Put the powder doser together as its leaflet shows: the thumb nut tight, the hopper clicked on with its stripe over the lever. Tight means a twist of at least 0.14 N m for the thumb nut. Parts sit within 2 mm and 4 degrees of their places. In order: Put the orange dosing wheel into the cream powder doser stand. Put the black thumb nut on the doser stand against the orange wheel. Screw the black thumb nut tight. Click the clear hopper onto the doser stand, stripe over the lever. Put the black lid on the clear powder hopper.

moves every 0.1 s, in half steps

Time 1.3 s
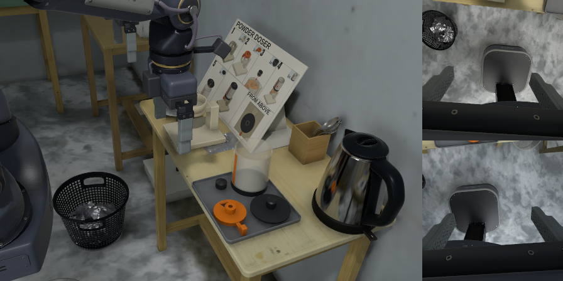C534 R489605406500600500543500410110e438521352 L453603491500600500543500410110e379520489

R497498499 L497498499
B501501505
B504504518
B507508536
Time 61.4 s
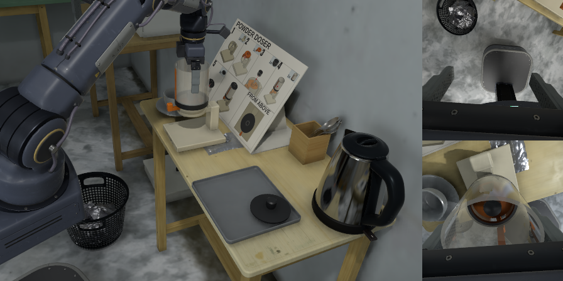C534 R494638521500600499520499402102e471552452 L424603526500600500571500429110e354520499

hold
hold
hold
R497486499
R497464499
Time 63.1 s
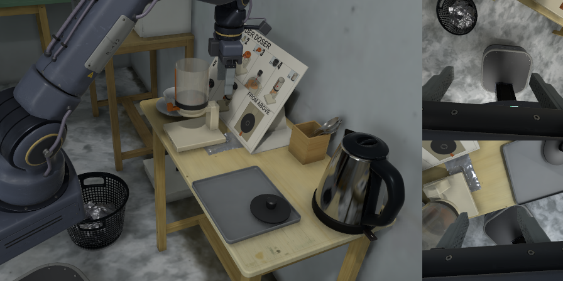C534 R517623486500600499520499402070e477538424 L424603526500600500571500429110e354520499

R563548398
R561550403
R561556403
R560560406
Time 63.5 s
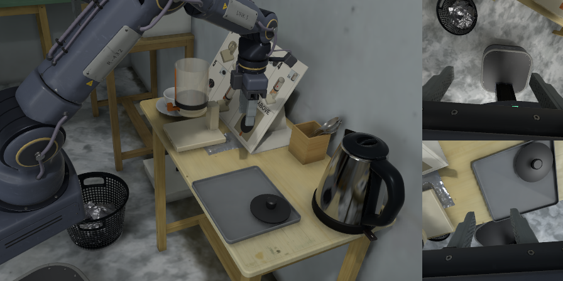C534 R531634465500600499520499402050e483540415 L424603526500600500571500429110e354520499

R556564409502500499500
R555570412
R550576420
R545584426
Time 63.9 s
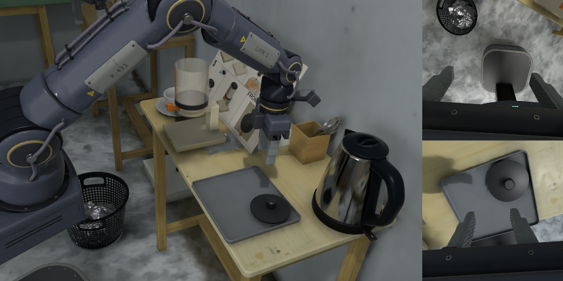C534 R542649447499600500520500402050e490546409 L424603526500600500571500429110e354520499

R531580446
R517566470
R505540490
R499516498
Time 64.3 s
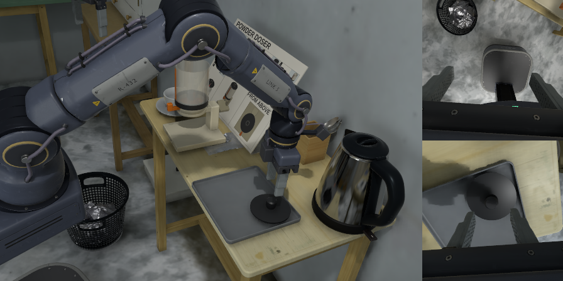C534 R547663440499600500520500402050e496554408 L424603526500600500571500429110e354520499

hold
hold
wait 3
R498496501
hold
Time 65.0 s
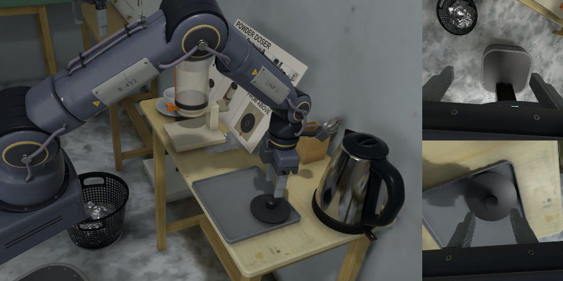C534 R547664440500600500520500402050e496554408 L424603526500600500571500429110e354520499

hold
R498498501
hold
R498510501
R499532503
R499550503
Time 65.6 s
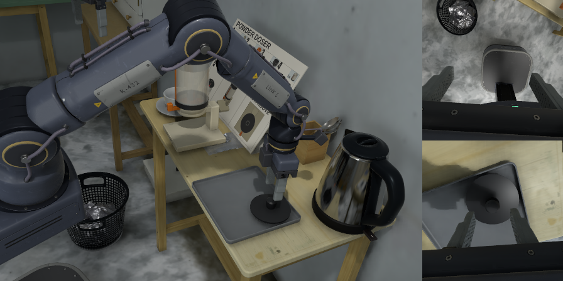C534 R547666440500600500520500402050e498556409 L424603526500600500571500429110e354520499

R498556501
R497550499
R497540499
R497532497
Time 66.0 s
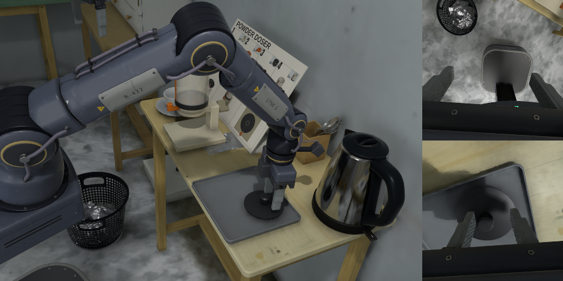C534 R547677441500600500520501402050e500561410 L424603526500600500571500429110e354520499

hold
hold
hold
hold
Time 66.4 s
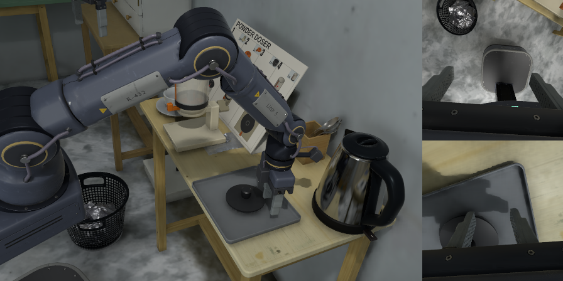C534 R547679440500600500520500402050e501563411 L424603526500600500571500429110e354520499

hold
R498476501
R494450502
R473424514
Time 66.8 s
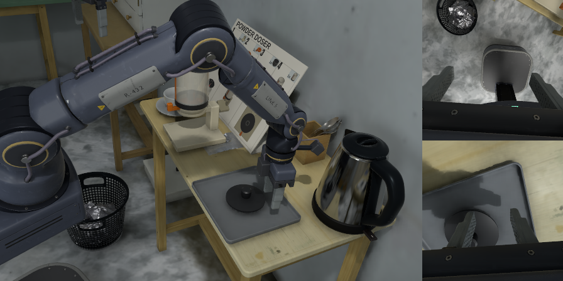C534 R546672441500600500520500402050e500560411 L424603526500600500571500429110e354520499

R450420527e462436495
R435434537
R432460535
R450494527
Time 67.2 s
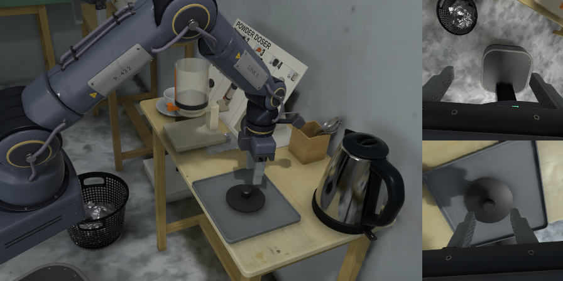C534 R534661448500600500520500402050e492548411 L424603526500600500571500429110e354520499

R475518513
R491518503
hold
hold
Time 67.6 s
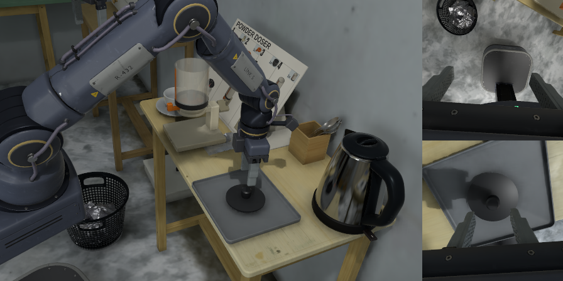C534 R532664449500600500520500402050e492548413 L424603526500600500571500429110e354520499

R500520500
R500544500
R499558498
R499554498
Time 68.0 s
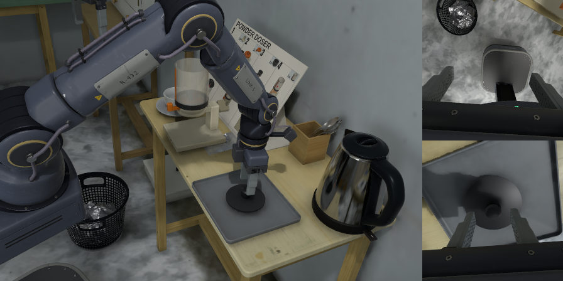C534 R532673449500600500520500402050e494553415 L424603526500600500571500429110e354520499

R499546498
R499534498
R499516498
hold
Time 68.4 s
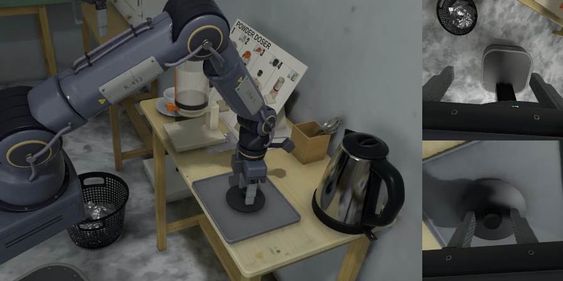C534 R532679449500600500520500402050e497558417 L424603526500600500571500429110e354520499

R498498501
R498498501
R498498501500500500460
R499498498500500500460
R499498498500500500460
hold
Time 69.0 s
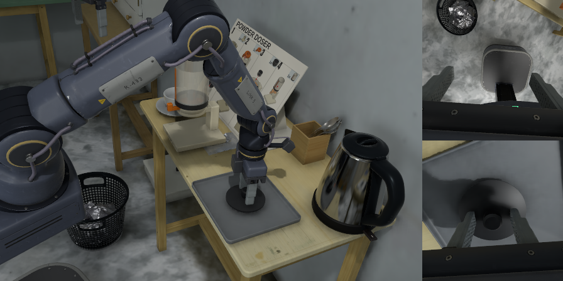C534 R532679449500600500520500402050e497558417 L424603526500600500571500429110e354520499

R498498501
R498498501500500500464
hold
hold
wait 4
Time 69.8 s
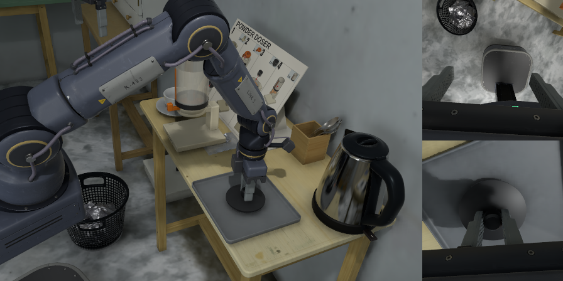C534 R532679449500600500520500402024e497558417 L424603526500600500571500429110e354520499

R497478499
R493454505
R482430519
R468418535
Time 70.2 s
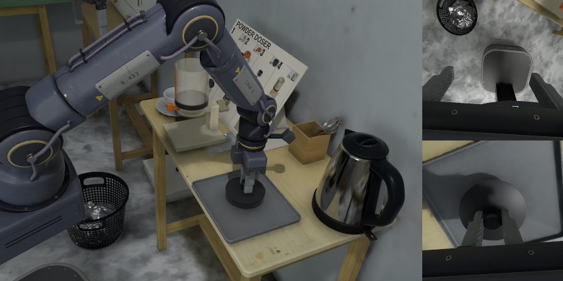C534 R532673450500600500520500402024e494552416 L424603526500600500571500429110e354520499

R456410548500502500500
R450408556
R448408561
R445408567
